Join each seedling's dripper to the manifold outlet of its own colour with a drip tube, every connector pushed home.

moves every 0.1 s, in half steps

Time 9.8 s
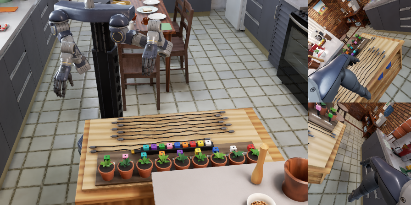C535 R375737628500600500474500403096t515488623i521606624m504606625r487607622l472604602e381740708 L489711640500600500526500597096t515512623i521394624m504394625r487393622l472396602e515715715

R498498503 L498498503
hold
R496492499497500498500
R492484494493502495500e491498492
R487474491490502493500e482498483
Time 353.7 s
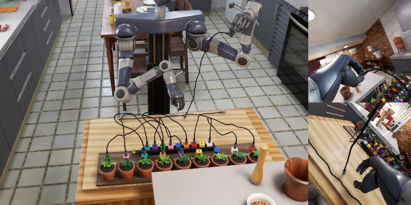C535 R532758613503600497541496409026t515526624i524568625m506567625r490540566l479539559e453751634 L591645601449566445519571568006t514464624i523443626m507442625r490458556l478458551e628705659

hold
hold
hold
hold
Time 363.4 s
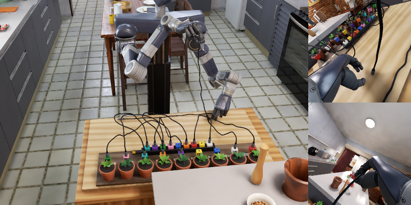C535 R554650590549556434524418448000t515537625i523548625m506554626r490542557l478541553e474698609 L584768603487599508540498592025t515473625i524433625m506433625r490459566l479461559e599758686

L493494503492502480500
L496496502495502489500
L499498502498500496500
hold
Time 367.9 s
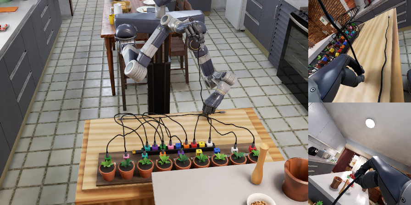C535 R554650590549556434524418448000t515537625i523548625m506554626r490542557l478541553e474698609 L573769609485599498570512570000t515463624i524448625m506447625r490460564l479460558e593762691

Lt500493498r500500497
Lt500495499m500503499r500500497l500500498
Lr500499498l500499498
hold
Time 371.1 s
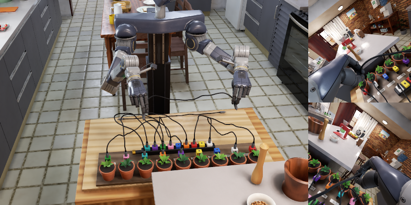C535 R488704530516593467517465408000t516537625i523548625m506554626r490542557l478541553e440719614 L590704544490595472507529596000t516462625i523448625m506448626r490458558l478458552e614711640

R491500407504504501500e530438474 L480508419496490502500
R498508428503500495500 L468522437500490507500
R507514454500496490500 L454540457505490511500
R517522478497492483500 L444558476507492514500e467516480
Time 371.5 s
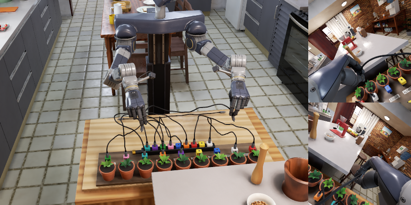C535 R487707511518594471516468407000t516537625i523548625m506554626r490542557l478541553e445709610 L583709527487595472498528596000t516462625i523448625m506448626r490458558l478458552e605708632

R524530497496488478500 L439572490508494517500e474532492
R525534505497488476500 L452584499508496517500e478546500
R525534505497488476500 L470590501506496516500e483548503
R527534504497488476500 L487588501505496513500
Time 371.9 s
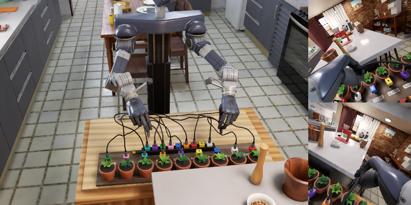C535 R493714510537589472518464409000t516537625i523548625m506554626r490542557l478541553e446717612 L572727525476594477491521597000t516462625i523448625m506448626r490458558l478458552e601717632

R525534505497488476500 L498580503504498508500
R524532507497488476500 L501566503502500504500
R521530505497490479500 L501550503
R515522503498492484500 L499534504
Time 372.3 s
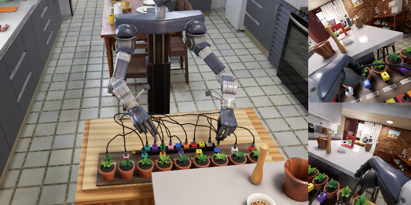C535 R499721510553581474519458411000t515537625i523548625m506554626r490542557l478541553e448725615 L572742525473594479489519598000t516462625i523448625m506448626r490458558l478458552e599725635

R509514504498494489500 L499522504
hold
R502500504
hold
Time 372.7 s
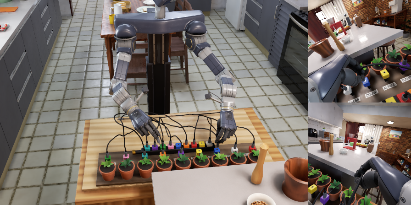C535 R500723510558577475520457412000t515537625i523548625m506554626r490542557l478541553e448727616 L572745525473594479489519598000t516462625i523448625m506448626r490458558l478458552e599726635

R499498504
hold
hold
R501498503 L501498503
R502498504
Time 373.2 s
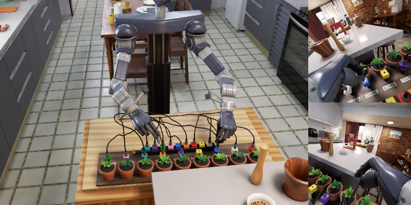C535 R500723510558578475520457412000t515537625i523548625m506554626r490542557l478541553e449727616 L572745525473594479489519598000t516462625i523448625m506448626r490458558l478458552e599726635

hold
L501498503
hold
hold
L497498501
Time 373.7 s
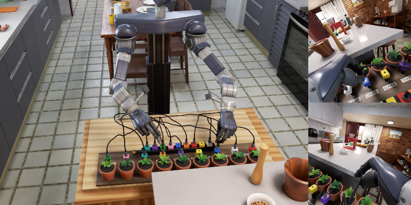C535 R501723511558578475520457412000t515537625i523548625m506554626r490542557l478541553e449727616 L572745525473594479489519598000t516462625i523448625m506448626r490458558l478458552e599726635

L494500498
L493502500
L493502500
L494504501
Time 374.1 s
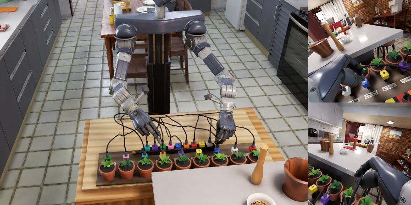C535 R501723511558578475520457412000t515537625i523548625m506554626r490542557l478541553e449727616 L571745524473594479489519598000t516462625i523448625m506448626r490458558l478458552e598726635

L499504502
L499504502
L498504503
L498506503
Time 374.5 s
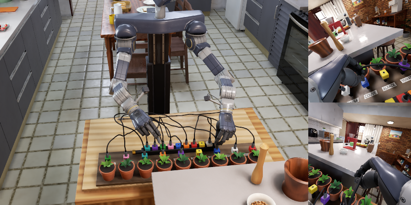C535 R501723511558578475520457412000t515537625i523548625m506554626r490542557l478541553e449727616 L571747524473594479489519598000t516462625i523448625m506448626r490458558l478458552e598727635

L501506503
L501508503
L499510504
hold
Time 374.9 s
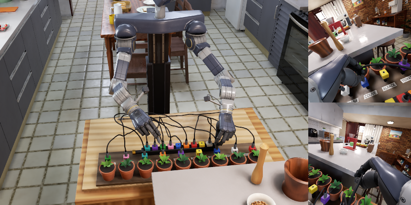C535 R500723511558578475520457412000t515537625i523548625m506554626r490542557l478541553e449727616 L571747524473594478489520597000t516462625i523448625m506448626r490458558l478458552e597727635

L501510503502500497500
L499512504501500484500
L499512509500500471500
L498516511500500464500e501490496
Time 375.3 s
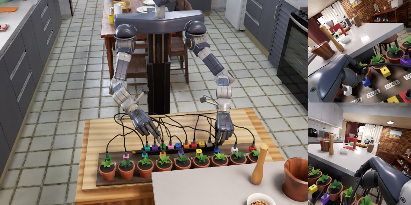C535 R500723511558578475520457412000t515537625i523548625m506554626r490542557l478541553e449727616 L571748525483596477492521597000t516462625i523448625m506448626r490458558l478458552e597727635

L500518510502500465500
L503518507503498478500
hold
L502514504501500498500
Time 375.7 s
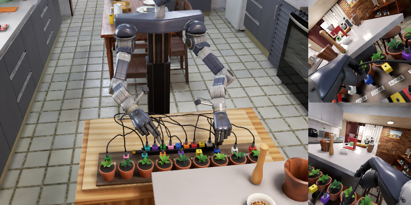C535 R500723511558578475520457412000t515537625i523548625m506554626r490542557l478541553e449726616 L572748525499597477495523597000t516461624i523449625m506448625r490458558l478458552e598725634

L502514504
hold
hold
hold
hold
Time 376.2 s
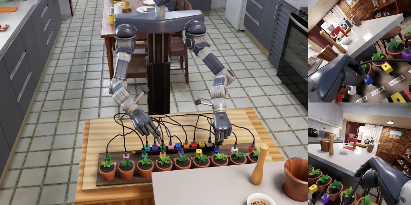C535 R500723511558578475520457412000t515537625i523548625m506554626r490542557l478541553e449726616 L572748525499597476495524597000t516461624i523449625m506448625r490458558l478458552e598725634

L502516504t500492498i499504499m500506498
L504518505t500491497r500499499l500500499
L503522507m499507497
L503528507t500490497i499505498m499507497r500499499
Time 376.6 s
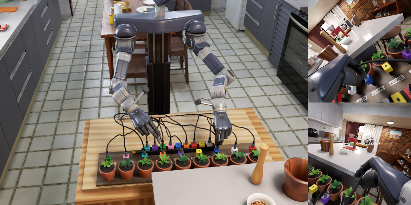C535 R500723511558578475520457412000t515537625i523548625m506554626r490542557l478541553e449726616 L572748525499597476495524597000t516460624i523450625m506448625r490457557l478458551e598726635

L501536506
L502540504
L501544503
R501502498 L499546504
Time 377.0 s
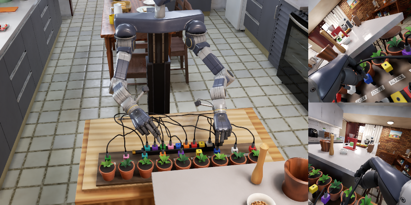C535 R500723511558578475520457412000t515537625i523548625m506554626r490542557l478541553e449726616 L572750525500597475495525597000t517459624i523451625m506448625r490457556l478458551e598727635

hold
hold
hold
R506496502502502504500 L502532504
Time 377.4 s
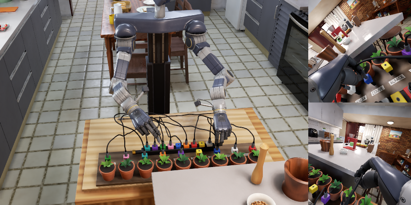C535 R500723511558578475520457412000t515537625i523548625m506554626r490542557l478541553e449726616 L572750525500597474496526597000t517459624i523451625m506448625r490457556l478458551e598727635

R513488506503504507500 L502526504
R524478514507508512500 L502514504504500501500
R534472521512512515500 L502502504502500501500t499492497i499503499
R540464527512516518500 L502496504499500502500t499495498i500500499m500504499r500501501l501500501
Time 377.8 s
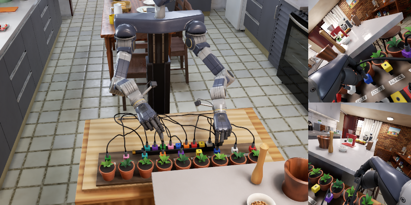C535 R506719514548584476517464408000t515537625i523548625m506554626r490542557l478541553e450724614 L572750525499597475496525597000t517460624i523451625m506448625r490457557l478458551e598727635

R542462531511516520500 L502490504t499500499i500496500m500498499r500504504l501503503
R542458534511516522500 L502488504t498507500i501488501m500491500r500502508l501502507
R544460535511516522500 Lt498504501i501492501m500494500r500501507
R547468537509514518500 L503492502t499511500i500487500m500489500r500500504l500500504
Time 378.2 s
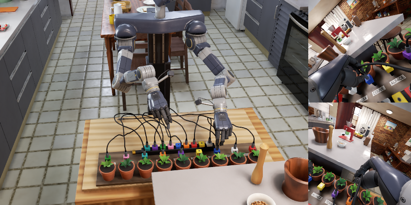C535 R513712520533592478511473404000t515537625i523548625m506554626r490542557l478541553e456715611 L573748525499597475496525597007t515464624i524442625m506442625r490460564l479461557e598727635

R550482541507512514500 L505492503t500505500i500496500m500496500r500500502
R555494547505506511500e529482496 L515488503t500508500i499493500m500493500l500500501
R559504555502502508500 L522480503t500504500i500497500m500497500
R558512557501500506500 L522464503506500499500t500504500i500496500m500496500
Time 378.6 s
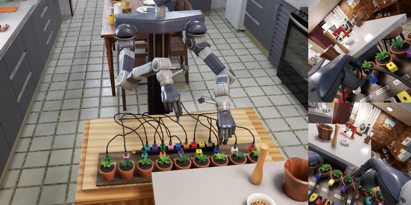C535 R527710531523595479508477403000t515537625i523548625m506554626r490542557l478541553e462712610 L577745526499597476495524597023t515473624i524434625m506434625r490460566l478461559e600725635

R549520555499500504500 L521450502512500501500t500503500i500497500m500497500
R529534546497498501500 L516434501513500502500t500503500m500497500e502438472
R507550539497498498500 L513426502512500501500t500503500i500497500m500497500
R485564529498498496500 L512420503i500498500
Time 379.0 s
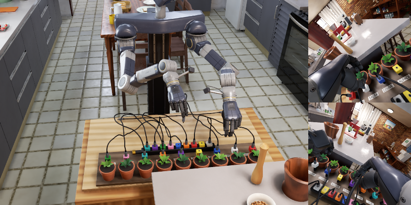C535 R533719540524595478509475404000t515537625i523548625m506554626r490542557l478541553e464720612 L581731526499599484495516599031t515476624i524430625m506430625r490460566l478461559e600714631

R475572522497496493500 L515424506499502504500i500499500
R475578515500490493500 L524444514492506512500
R482578509503484495500e465550530 L531464521487512515500t500499500
R492572504508482496500e473534522 L538482526483516522500t501495500i500502500m500502500r500500499
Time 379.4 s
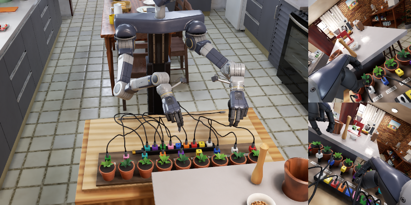C535 R528736543529594481516476404000t515537625i523548625m506554626r490542557l478541553e456734619 L586720528489597478500522598031t515476624i524430625m506430625r490460566l478461559e604711633

R497564501508484496500e484524516 L539490529480516525500t500498500r500500501
R498554499507486497500 L539494529480516525500t500497500r500501500
R497542501506488499500 L537492528480518525500t500501500i500501500m500501500r500500501
R496534502504490498500 L536494529480516525500t500497500i500502500m500501500r500500499
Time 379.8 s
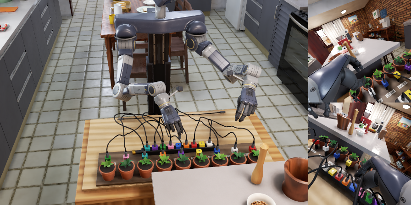C535 R529747543532594489525480405000t515537625i523548625m506554626r490542557l478541553e453738622 L594718534467588467506537593026t515473624i524432625m506432625r490460566l479461559e610721641

R496528502503492499500 L532496527481514524500t500501500i500499500m500499500r499500500
R497520501501496498500 L524496521485512519500i500501500m500501500r499500500
R499510502501498498500 L515496513489508512500r500500501
R498504503500498500500 L505496506i500501500
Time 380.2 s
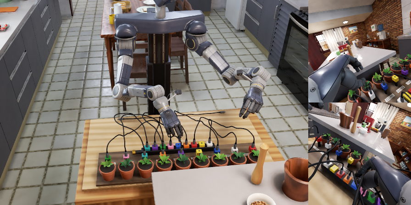C535 R529751543533594491528481406000t515537625i523548625m506554626r490542557l478541553e453740624 L599717537454580461508547588026t515474624i524433625m506433625r490460566l478461559e610727645

R496500502
hold
hold
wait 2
L496500502
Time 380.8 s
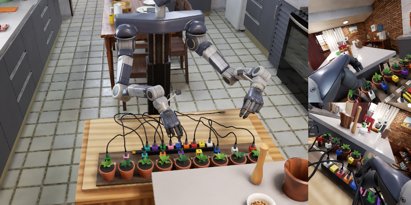C535 R528751543533594491528481406000t515537625i523548625m506554626r490542557l478541553e453740624 L599717537454580461508547588026t515474624i524433625m506433625r490460566l478461559e610727645

R497498501 L493500503
hold
hold
hold
R497500501
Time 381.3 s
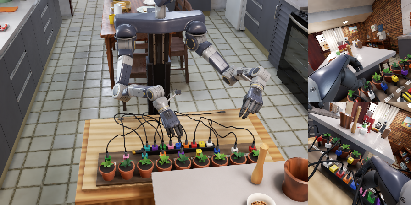C535 R528751542533594491528481406000t515537625i523548625m506554626r490542557l478541553e453740624 L598718537454580461508547588026t515474624i524433625m506433625r490460566l478461559e610727645

R494502498
R492504497
R493506500
R494506501
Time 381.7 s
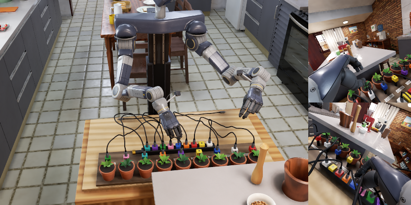C535 R527753542533594491528481406000t515537625i523548625m506554626r490542557l478541553e452740624 L598717537454580461508547588026t515474624i524433625m506433625r490460566l478461559e610727645

R496504502
R499504502
R499504502
R498506503
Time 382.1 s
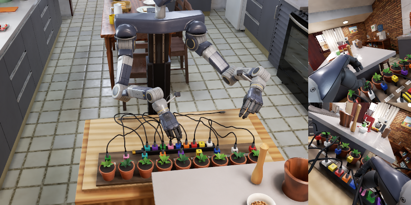C535 R527754542533594491528481406000t515537625i523548625m506554626r490542557l478541553e452740624 L598717537454580461508547588026t515474624i524433625m506433625r490460566l478461559e610727645

R498506503
R498506503
R499508502
hold
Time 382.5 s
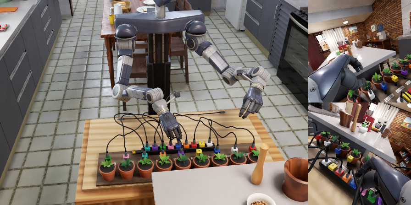C535 R527754542533594490528480406000t516538625i523548625m506554626r490542557l478541553e452741625 L598717537454580461508547588026t515474624i524433625m506433625r490460566l478461559e610727645

R498508503501500503500
R499508504495500514500
R503510507489500527500
R504512508485500533500
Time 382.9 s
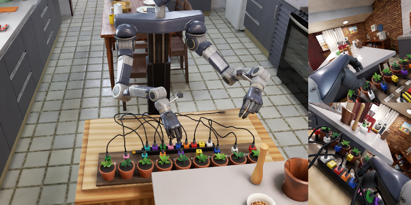C535 R527755542524596486530479407000t516538624i523548625m506554626r490542557l478541553e453740624 L598717537454580461508547588026t515474624i524433625m506433625r490460566l478461559e610727645

R505514506486500531500
R502512504491500520500
R499512502
hold
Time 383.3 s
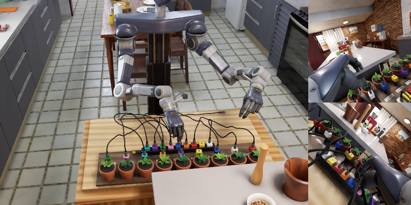C535 R528755542510597479534476409000t516538624i523548625m506554626r490542557l478541553e455739623 L598717537454580461508547588026t515474624i524433625m506433625r490460566l478461559e610727645

hold
hold
hold
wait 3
R494514501t500509497i499496498m500494497l500500499
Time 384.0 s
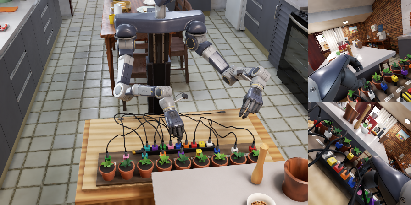C535 R528755542510597479534476409000t516538624i523548625m506554626r490542557l478541553e455739623 L598717537454580461508547588026t515474624i524433625m506433625r490460566l478461559e610727645

R494520501m500493497r500501499
R496524499t500509497
R497530501t500509497
R497534501e498504503
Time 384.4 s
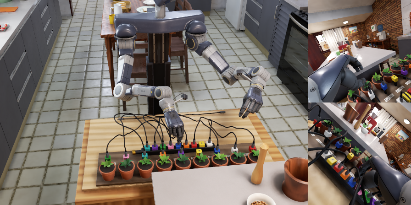C535 R528756542511597478534476409000t517540624i524548625m506555626r490543557l478541552e455739623 L598717537454580461508547588026t515474624i524433625m506433625r490460566l478461559e610727645

R494538501
R493540500
hold
hold
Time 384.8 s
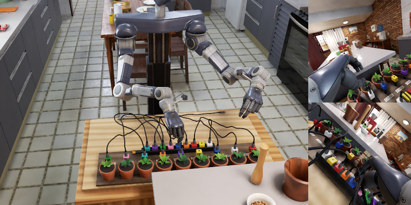C535 R528756542511597477534475409000t517541623i524549625m507556626r490543557l478541552e455739623 L598717538454580461508547588026t515474624i524433625m506433625r490460566l478461559e610727645

hold
R493538503
R491538503
R489540505
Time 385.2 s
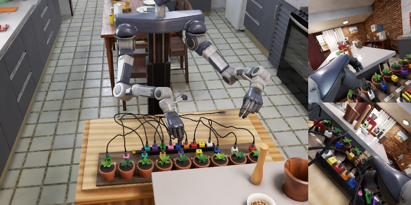C535 R528757542511597477534474409000t517541623i524549625m507556626r490543557l478541552e454739623 L598717537454580461508547588026t515474624i524433625m506433625r490460566l478461559e610727645

Rt498504499i499495499m499492497
R492542504r500499501l501500501
hold
R492542504
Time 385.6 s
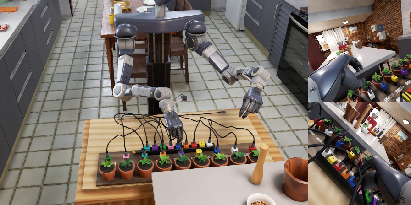C535 R528758542511597477534475409000t517541623i525549625m506557626r490542557l479541552e454740624 L598717537454580461508547588026t515474624i524433625m506433625r490460566l478461559e610727645

hold
hold
Rr499500501l500499501
hold
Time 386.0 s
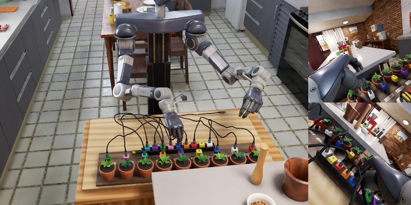C535 R528758542511597477534474409000t517541623i525549625m506557626r490542558l479541553e454740624 L598717537454580461508547588026t515474624i524433625m506433625r490460566l478461559e610727645

hold
hold
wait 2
R493530503
R493522503
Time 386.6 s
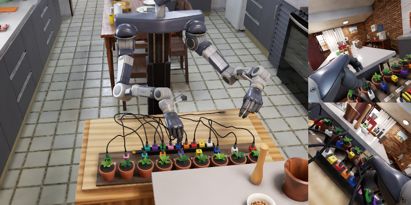C535 R528758543511597477534475409000t517541623i525549625m506557626r490542559l478540553e454740624 L598717537454580461508547588026t515474624i524433625m506433625r490460566l478461559e610727645

R495512504502500501500
R497500505500500500500
R497496505t498502499i499499499m500495498r500500502l501500501
R498492506t498499500i499504500m500499498r500499505l501498503
